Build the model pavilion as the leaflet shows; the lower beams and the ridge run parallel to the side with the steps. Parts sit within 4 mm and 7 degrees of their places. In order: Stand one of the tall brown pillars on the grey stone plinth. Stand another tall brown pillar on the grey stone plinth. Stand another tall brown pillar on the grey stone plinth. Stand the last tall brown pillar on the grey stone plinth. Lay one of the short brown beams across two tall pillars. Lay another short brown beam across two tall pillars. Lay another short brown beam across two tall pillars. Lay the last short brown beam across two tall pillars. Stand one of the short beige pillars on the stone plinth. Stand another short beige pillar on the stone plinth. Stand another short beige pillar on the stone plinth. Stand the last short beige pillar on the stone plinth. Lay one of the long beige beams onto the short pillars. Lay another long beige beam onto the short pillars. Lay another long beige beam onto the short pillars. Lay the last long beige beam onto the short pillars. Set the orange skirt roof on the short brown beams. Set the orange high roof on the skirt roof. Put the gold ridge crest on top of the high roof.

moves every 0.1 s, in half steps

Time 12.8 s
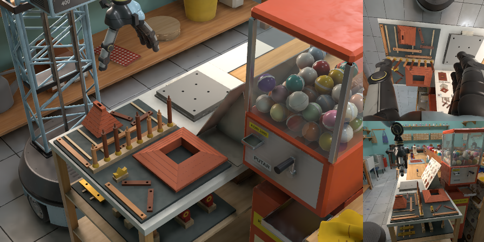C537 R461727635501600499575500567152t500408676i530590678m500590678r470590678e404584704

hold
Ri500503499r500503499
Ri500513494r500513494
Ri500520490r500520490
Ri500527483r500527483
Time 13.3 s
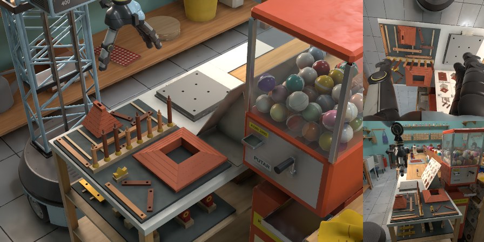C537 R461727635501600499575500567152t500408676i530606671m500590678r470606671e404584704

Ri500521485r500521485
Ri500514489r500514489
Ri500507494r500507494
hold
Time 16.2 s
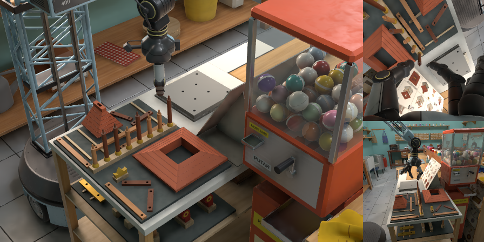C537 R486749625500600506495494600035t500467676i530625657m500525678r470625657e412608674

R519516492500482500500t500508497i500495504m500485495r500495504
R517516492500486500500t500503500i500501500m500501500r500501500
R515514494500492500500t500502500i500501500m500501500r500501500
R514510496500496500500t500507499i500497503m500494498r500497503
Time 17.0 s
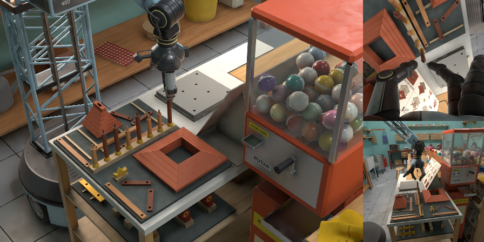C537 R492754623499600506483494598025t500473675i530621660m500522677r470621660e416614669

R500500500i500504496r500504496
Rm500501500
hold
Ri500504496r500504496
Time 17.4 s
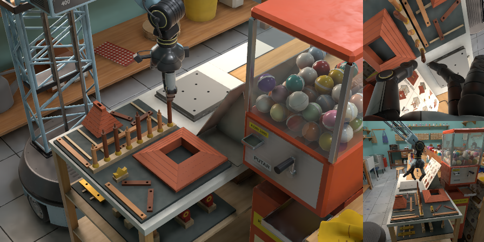C537 R492754623499600506483494598028t500473676i530622660m500524678r470622660e416615669

hold
hold
R502522504t500502500i500503497m500499500r500503497
R505544506500498500500t500503499i500502498m500495498r500502498
R504552504t500501500i500503497m500499500r500503497
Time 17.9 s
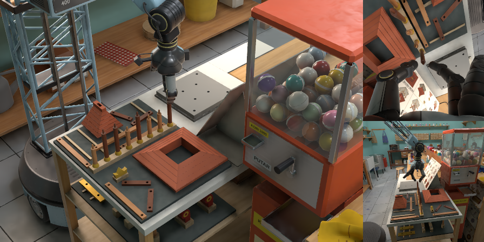C537 R492757623499600506483494598027t500474676i530621660m500524678r470621660e418617668

R502540500
R500520500i500505496r500505496
hold
hold
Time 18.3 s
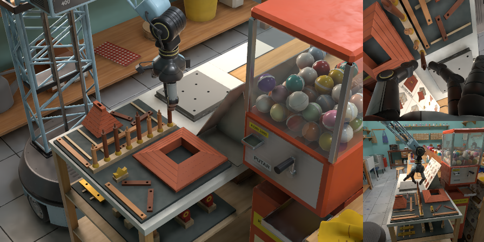C537 R493764623499600506482494598025t500474676i530624658m500523678r470624658e419620666

R498500500i500501499r500501499
hold
hold
R500502500t500503500m500497500
Rt500505500m500495500
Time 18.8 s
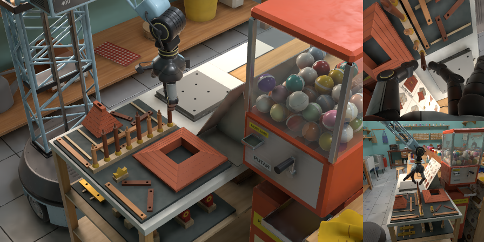C537 R493764623499600506482494598023t500476676i530625657m500522678r470625657e419620666

R500502500m500495500
Rt500505500m500495500
Rt500505500m500495500
Rm500495500
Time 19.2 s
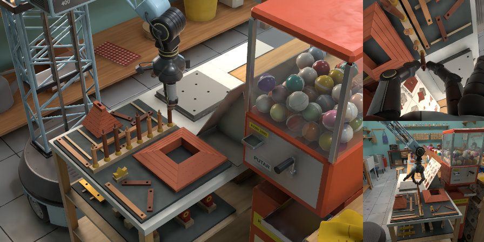C537 R493764623499600506482494598011t500481676i530625657m500516679r470625657e419620666

Rt500505500m500495500
R500498500t500506498i500498502m500490496r500498502
R500486500t500512494i500494505m500480490r500494505
R502472504t500518491i500493506m500471484r500493506
R517464522t500517492i500492506m500473486r500492506
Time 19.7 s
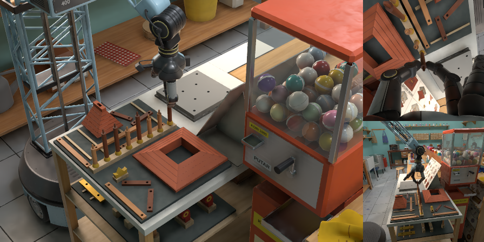C537 R493763623499600506482494598008t500483675i530621660m500514678r470621660e419618667

R533464547t500518492i500492506m500472486r500492506
R554474573i500492506r500492506
R564486592i500492505r500492505
R571492599i500492505r500492505
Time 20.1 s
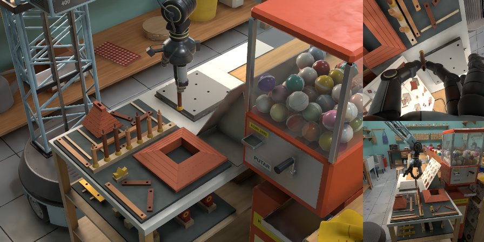C537 R503756637499600506483494598007t500483675i530610668m500514678r470610668e424613673

R571492601i500492505r500492505
R571492597i500492505r500492505
R566492591
R557494578
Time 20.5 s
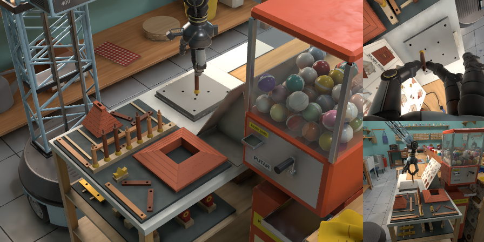C537 R518755658499600506482494598007t500483675i530601674m500514678r470601674e435610681

R545494563
R531496545
R521498530
R512498515
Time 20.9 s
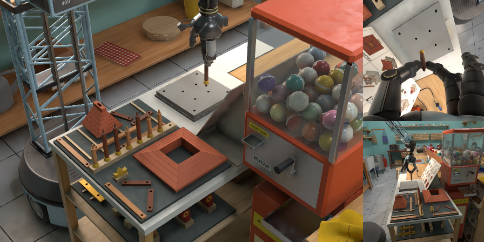C537 R525754669499600506483494598007t500483675i530600675m500514678r470600675e441609685

R505498506
hold
R500500500
hold
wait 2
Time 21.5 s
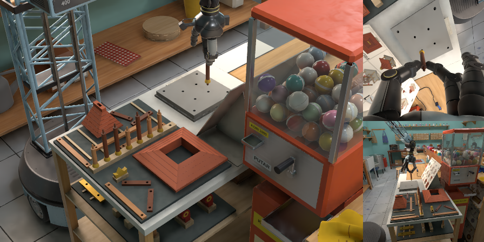C537 R526754670499600506482494598007t500483675i530600675m500514678r470600675e441610685

R500514502
R504530504
R504538504
R502536502
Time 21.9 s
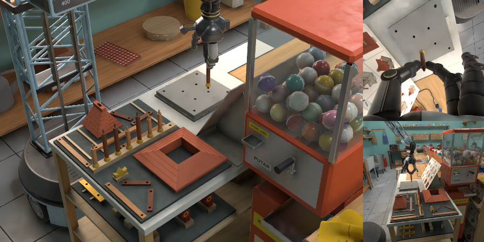C537 R527759670499600506483493598007t500483675i530600675m500514678r470600675e443612684

R500528500
R500522500
R502512500
R500504500
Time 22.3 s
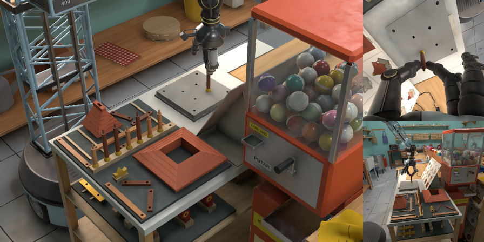C537 R527764670499600506482493598007t500483675i530600675m500514678r470600675e445615683

hold
hold
R500506500502502500500t500513494m500479490
R500512500t500505498m500492497
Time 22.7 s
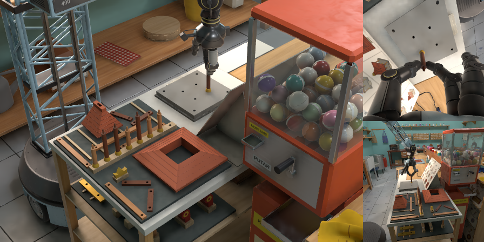C537 R527764670499600507483493598007t500483675i530600675m500514678r470600675e445615682

R500510500500500500500t500499500m500500501
Rm500501500
Rt500499500
Rt500499500m500500499
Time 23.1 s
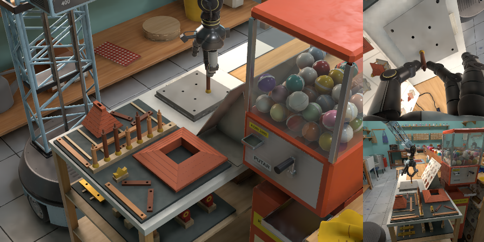C537 R527765670499600507483493598011t500482675i530600675m500516678r470600675e446616682

Rt500497500m500502499
Rt500494500i500508495m500506500r500508495
Ri500514491r500514491
Rt500497500i500515490r500515490
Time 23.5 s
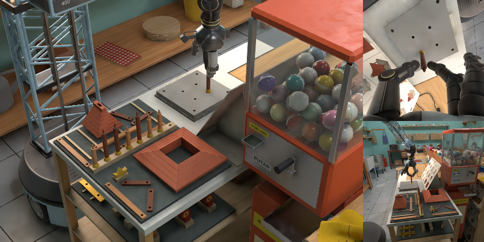C537 R527766670499600507483493598020t500477675i530606671m500521678r470606671e446616682

R500496500t500498500i500515489m500502500r500515489
R500480500t500497501i500512491m500503500r500512491
R498460496i500508493r500508493
R482438484i500504496r500504496
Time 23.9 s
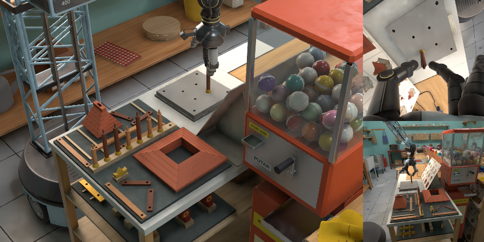C537 R527761670499600507483493598026t500474676i530623658m500524678r470623658e444614683

R464432468500502500500t500499500i500501499r500501499
R439446442500506500500i500503497r500503497
R421468424502508500500i500503497r500503497
R412482415502510500500i500505496r500505496
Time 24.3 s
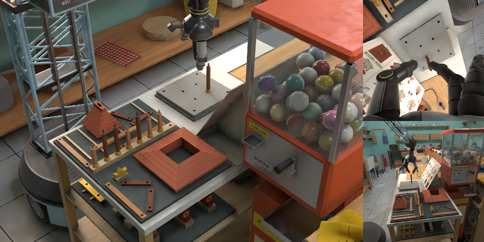C537 R518751661499600506486494599028t500474676i530621661m500524678r470620661e432607683

R410488415500512500500i500503497r500503497
R413488417500512500500
R414488415500512502500i500505496r500505496
R414490411500510502500i500505496r500505496
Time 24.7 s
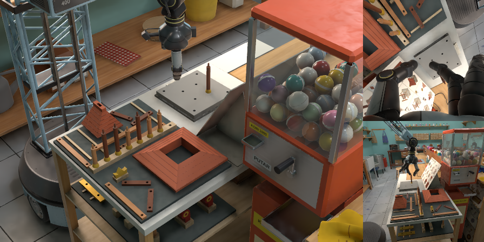C537 R496747641500600507495493600028t500473676i530620661m500524678r470620661e418605679

R414492411498510500500
R414492413498512500500i500503497r500503497
R416492411500512502500
R424496408500510502500
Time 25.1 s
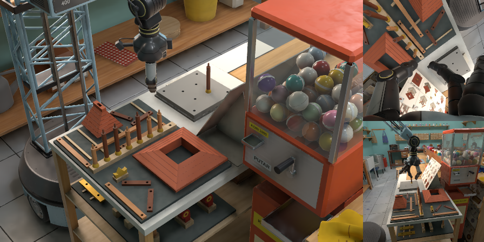C537 R480746624501600506502494600028t500473676i530624658m500524678r470624658e407606675

R436504410498510500500
R460520424498508500500
R482536442
R496538464
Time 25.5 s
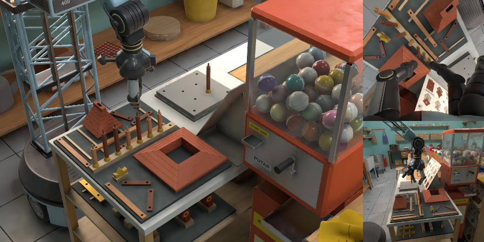C537 R469749605501600507508493599028t500473676i530625657m500524678r470625657e403613668

R500530486
R500516500498502500500
R500508502
hold
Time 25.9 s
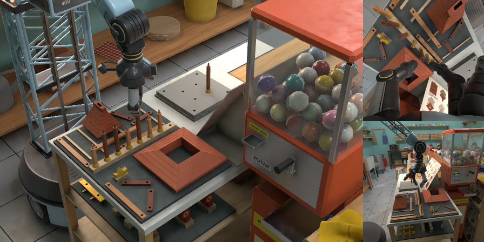C537 R469754603500600506509494599028t500473676i530625657m500524678r470625657e404616666

hold
hold
hold
hold
R500522498t500502499m500498499
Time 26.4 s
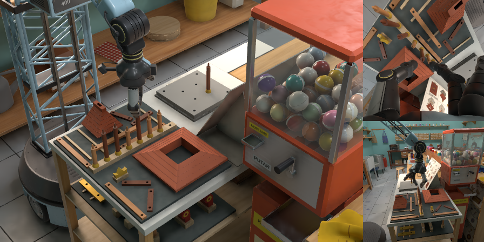C537 R469754603500600506509494599028t500473676i530625657m500524678r470625657e404616666

R498544496t500505499i500497503m500493498r500497503
R498552498t500501500i500500501m500499500r500500501
R500540500t500503499i500497502m500495499r500497502
R502522502t500499500i500501499m500503501r500501499
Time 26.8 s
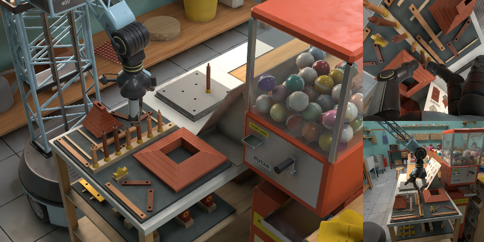C537 R468764603500600506509494599020t500476675i530621660m500520677r470621660e405621662

Rt500499501i500503497m500502501r500503497
Ri500505496r500505496
Ri500504496r500504496
Ri500502498r500502498
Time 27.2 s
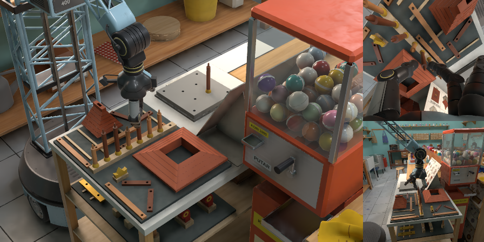C537 R468764603500600506509494599024t500475676i530624658m500522678r470624658e406621662

hold
Rt500504500m500497500
R500502500t500506500m500495500
Rt500506500m500495500
Rt500506500m500495500
